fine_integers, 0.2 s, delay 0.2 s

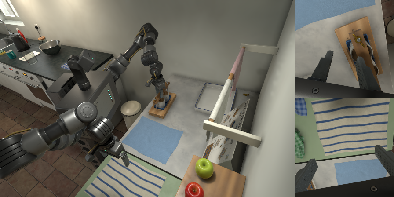R 360 -331 332, 0 0 -100, -98 18 0, 110. L 410 242 221, -1 0 -100, -69 73 1, 44. Base. Camera 710 -655 1026, -30 69 -66, 95 28 -14
36025,-33077,33175,-20063,24148,-8,11000,40985,24234,22064,11617,-29141,-93,4403,0,0,0

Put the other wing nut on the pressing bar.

36003,-33068,33151,-20066,24147,-1,11000,41135,24269,22074,11984,-29032,0,4403,-13,0,1
